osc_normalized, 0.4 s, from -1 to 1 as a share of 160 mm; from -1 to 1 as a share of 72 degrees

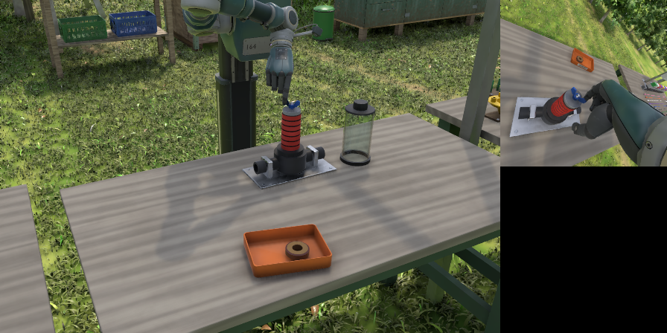R 350 -11 228, 0 0 -100, 89 -45 0, 32, tips 15 15 125, 15 81 126, 6 43 74, -10 41 64, -22 40 58. Base. Camera 1605 -613 738, -82 32 -47, 37 93 -1

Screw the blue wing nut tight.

[-0.013, 0.173, 0.000, 0.000, 0.000, 0.000, 0.37, 0.000, 0.000, 0.000, 0.005, -0.010, 0.000, 0.000, 0.000, 0.000, 0.000, -0.005, 0.007, -0.002, -0.006, 0.006, 0.000, 0.000, 0.000]
